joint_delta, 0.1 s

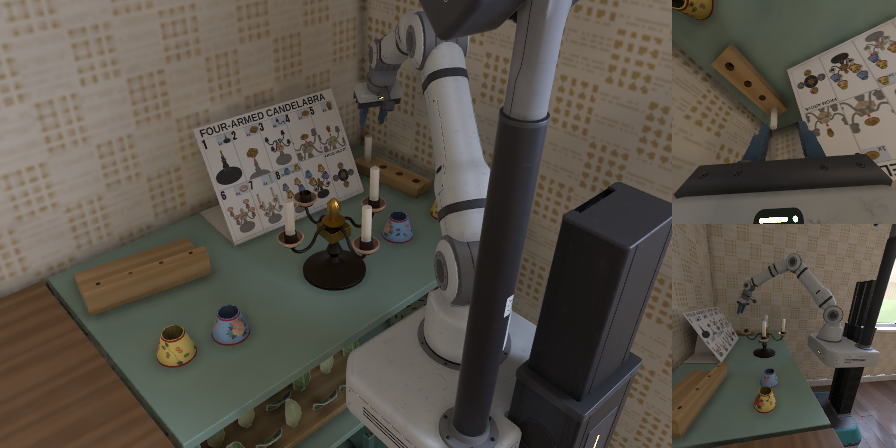R joints 30 39 80 3 38 -9, 684 -346 228, 37 -17 -91, 40 92 -1, 41. Torso joints 478. Base. Camera -419 694 928, 64 -53 -56, -64 -77 -1

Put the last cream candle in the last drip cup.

R509579394490490529500 B500500500
